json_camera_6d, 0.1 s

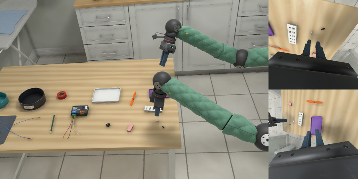R 158 -144 1676, -26 94 24, -24 -30 92, 16. L 116 114 1517, -6 74 67, -11 67 -74, 18. Camera 1952, -10 -76 -64
{"right": {"position": [0.158, -0.144, 1.676], "rotation": [-0.933, -0.185, -0.308, -0.244, -0.302, 0.922], "gripper": 0.016}, "left": {"position": [0.116, 0.114, 1.517], "rotation": [0.992, 0.116, -0.040, -0.107, 0.665, -0.739], "gripper": 0.018}}

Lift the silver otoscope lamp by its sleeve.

{"right": {"position": [0.146, -0.138, 1.677], "rotation": [-0.949, -0.159, -0.272, -0.214, -0.309, 0.927], "gripper": 0.016}, "left": {"position": [0.109, 0.123, 1.537], "rotation": [0.999, -0.015, 0.050, 0.048, 0.642, -0.765], "gripper": 0.018}}
